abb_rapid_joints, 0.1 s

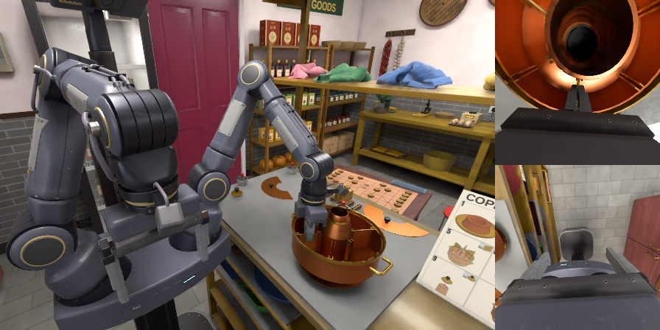R joints 91 -42 99 92 22 84 6, 375 -39 1172, 0 0 -100, 0 -100 0, 110. L joints 79 12 56 120 -37 51 57, 317 384 981, 0 0 -100, 85 -53 0, 2. Torso joints 562. Base. Camera 664 -105 1458, -73 56 -40, 61 79 -1
T_ROB_R: MoveAbsJ [91.3,-42.0,99.1,92.0,21.7,84.3,6.5], vmax, fine, tool0;
T_ROB_R: g_MoveTo 110.0;
T_ROB_L: MoveAbsJ [78.7,11.5,55.6,119.9,-37.0,50.9,56.6], vmax, fine, tool0;
T_ROB_L: g_MoveTo 2.4;
Set_torso [562.4];
Set_base [0.0,0.0,0.0];

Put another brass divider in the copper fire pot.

T_ROB_L: MoveAbsJ [78.7,11.4,55.6,120.0,-36.8,50.9,56.5], vmax, fine, tool0;
T_ROB_L: g_MoveTo 16.3;
